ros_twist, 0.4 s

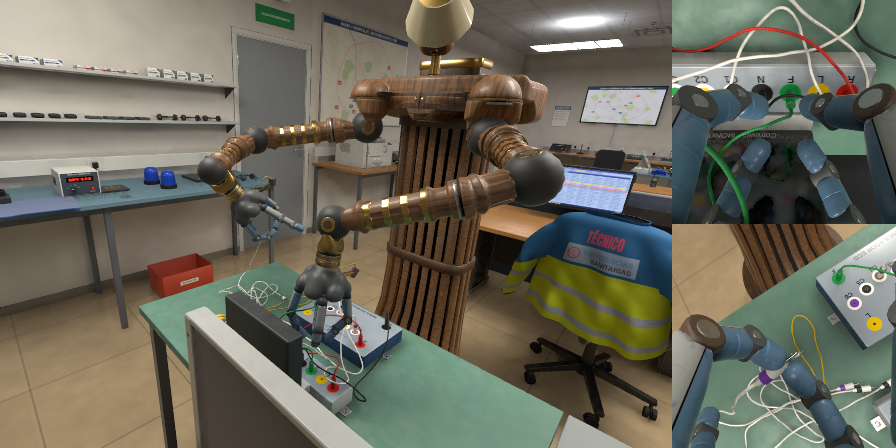R 554 -220 275, -64 22 -74, 77 25 -59, 4, tips 0 -11 162, 124 0 174, 0 12 162, -116 0 177. L 704 142 142, 15 0 -99, -70 71 -11, 44, tips 0 32 179, 32 0 179, 0 -32 179, -32 0 179. Base. Camera 1219 665 661, -70 -65 -30, -69 72 5

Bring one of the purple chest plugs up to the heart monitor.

right_twist: {linear: {x: 0.098, y: -0.031, z: 0.109}, angular: {x: -0.07, y: 0.43, z: -0.54}}
right_gripper: {position: 0.000}
right_thumb: {thumb_x: 0.000, thumb_y: 0.000, thumb_z: 0.000}
right_index: {index_x: 0.000, index_y: 0.000, index_z: 0.000}
right_middle: {middle_x: 0.000, middle_y: 0.000, middle_z: 0.000}
right_ring: {ring_x: 0.000, ring_y: 0.000, ring_z: 0.000}
left_twist: {linear: {x: -0.034, y: -0.010, z: 0.052}, angular: {x: 0.01, y: 0.11, z: 0.00}}
left_gripper: {position: 0.044}
left_thumb: {thumb_x: 0.000, thumb_y: 0.000, thumb_z: 0.000}
left_index: {index_x: 0.000, index_y: 0.000, index_z: 0.000}
left_middle: {middle_x: 0.000, middle_y: 0.000, middle_z: 0.000}
left_ring: {ring_x: 0.000, ring_y: 0.000, ring_z: 0.000}
cmd_vel: {linear: {x: 0.000, y: 0.000}, angular: {z: 0.000}}
